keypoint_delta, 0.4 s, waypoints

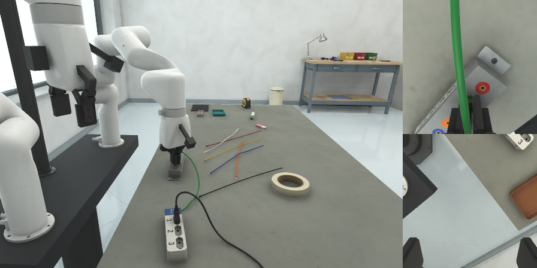R -231 131 471, 0 100 0, 76 0 -65, 89. L -86 384 833, 0 100 0, -81 0 -59, 5. Camera 446, 0 34 94, 100 -1 0

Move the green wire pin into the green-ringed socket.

R500500500 L498515502502500507495500501
